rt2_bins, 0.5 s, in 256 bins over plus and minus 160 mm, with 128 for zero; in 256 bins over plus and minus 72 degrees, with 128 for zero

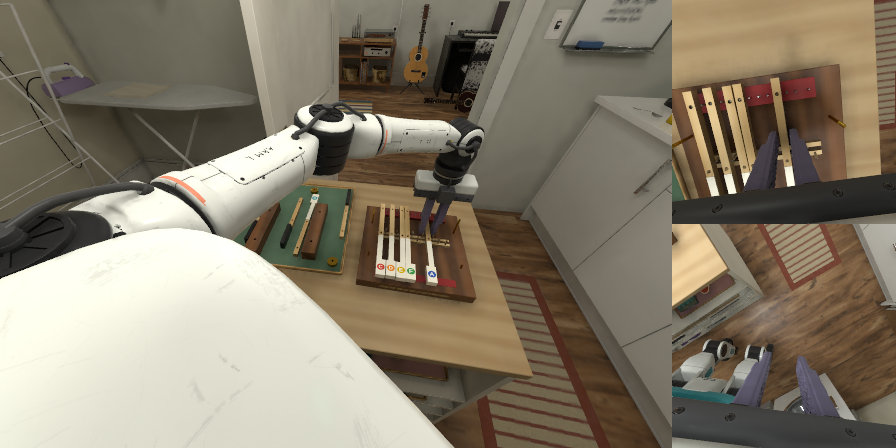R 310 -290 1075, 0 1 -100, -1 -100 -1, 40. L 626 248 872, 0 0 -100, 61 -79 0, 19. Base. Head 48 44. Camera 124 61 1350, 48 53 -70, 75 -67 0

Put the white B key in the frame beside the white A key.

0 128 128 128 128 128 128 176 128 128 129 128 128 128 224 128 128 128 128 128
